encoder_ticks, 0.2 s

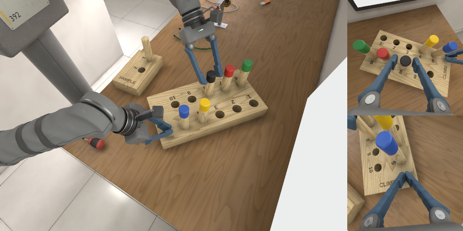R joints 56 36 -50 84 -135 83 -25, 683 -162 917, 36 44 -82, 61 -78 -14, 0. L joints 80 23 -78 72 -126 65 -6, 758 37 990, 51 -39 -77, -61 -79 0, 44. Camera 836 -376 1427, -26 45 -85, 92 39 -7
2684,2453,1482,3002,516,2996,1763,0,2954,2313,1163,2865,611,2787,1975,44

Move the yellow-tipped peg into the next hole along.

2676,2448,1480,2990,517,2988,1758,0,3005,2275,1166,2815,639,2829,1938,44
